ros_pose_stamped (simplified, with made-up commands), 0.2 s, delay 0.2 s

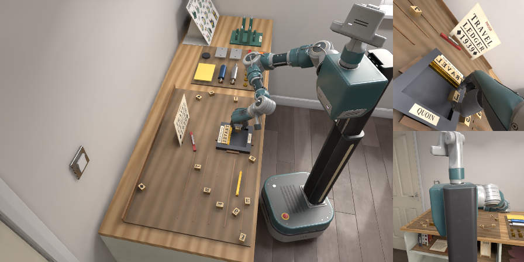R 432 -98 905, -7 -18 -98, 94 -35 0, 13, tips 15 27 125, 15 66 125, 7 44 66, -10 42 59, -22 41 54. Base. Camera 761 868 2030, -8 -65 -75, -99 15 -2
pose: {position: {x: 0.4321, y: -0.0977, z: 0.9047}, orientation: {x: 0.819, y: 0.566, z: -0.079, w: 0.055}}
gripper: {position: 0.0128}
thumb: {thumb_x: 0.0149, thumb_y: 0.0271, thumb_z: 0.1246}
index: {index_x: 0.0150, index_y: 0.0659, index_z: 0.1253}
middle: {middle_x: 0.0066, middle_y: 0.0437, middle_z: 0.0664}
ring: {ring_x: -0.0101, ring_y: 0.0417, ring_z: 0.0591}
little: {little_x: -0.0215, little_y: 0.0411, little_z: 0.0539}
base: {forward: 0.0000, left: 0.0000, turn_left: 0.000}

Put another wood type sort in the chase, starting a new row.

pose: {position: {x: 0.4319, y: -0.0997, z: 0.9037}, orientation: {x: 0.819, y: 0.566, z: -0.078, w: 0.055}}
gripper: {position: 0.0108}
thumb: {thumb_x: 0.0149, thumb_y: 0.0276, thumb_z: 0.1246}
index: {index_x: 0.0150, index_y: 0.0660, index_z: 0.1253}
middle: {middle_x: 0.0065, middle_y: 0.0437, middle_z: 0.0663}
ring: {ring_x: -0.0102, ring_y: 0.0419, ring_z: 0.0587}
little: {little_x: -0.0214, little_y: 0.0403, little_z: 0.0542}
